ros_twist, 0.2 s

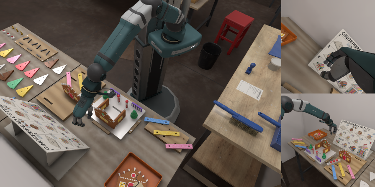R 324 -665 174, -1 -1 -100, 36 -93 0, 26, tips 15 27 124, 24 68 125, 7 67 126. Base. Camera 790 -718 941, -49 36 -79, 51 86 7

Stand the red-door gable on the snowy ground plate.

twist: {linear: {x: 0.000, y: 0.000, z: 0.000}, angular: {x: 0.00, y: 0.00, z: 0.00}}
gripper: {position: 0.026}
thumb: {thumb_x: 0.000, thumb_y: 0.000, thumb_z: 0.000}
index: {index_x: 0.000, index_y: 0.000, index_z: 0.000}
middle: {middle_x: 0.000, middle_y: 0.000, middle_z: 0.000}
cmd_vel: {linear: {x: -0.167, y: 0.000}, angular: {z: 0.00}}
